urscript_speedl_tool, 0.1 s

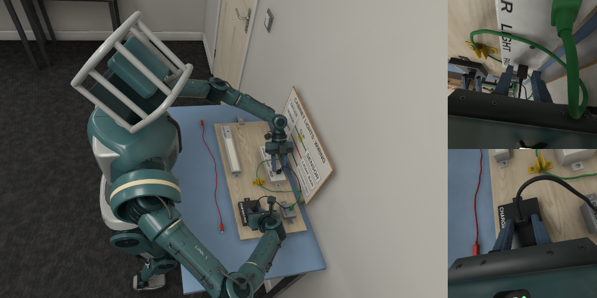R 261 1067 524, -13 72 68, 98 0 19, 35. L 379 1057 730, 13 75 -65, 98 0 20, 35. Base. Camera 1129, 10 79 61, 99 -13 0

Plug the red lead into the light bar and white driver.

speedl(in_tool([0.004, 0.001, -0.050, 0.00, 0.04, 0.00]), a=5) # right
rq_move(165) # right
speedl(in_tool([0.007, -0.014, -0.122, 0.00, 0.00, 0.00]), a=5) # left
rq_move(165) # left
set_base([0.000, 0.000, 0.00])
